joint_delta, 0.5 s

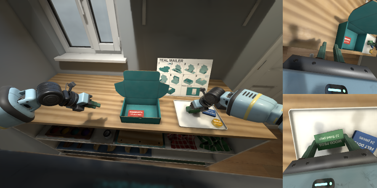R joints 85 51 -97 86 74 -56 27, 549 -329 25, 31 6 -95, 23 -97 1, 83. L joints 64 78 -61 126 76 -55 56, 419 291 153, 44 -36 -82, 3 -91 42, 24. Torso joints 513. Base. Head 5 43. Camera 101 7 563, 73 6 -68, 9 -100 0

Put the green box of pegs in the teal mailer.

R573506511649486397632495 L501500501501500500500500
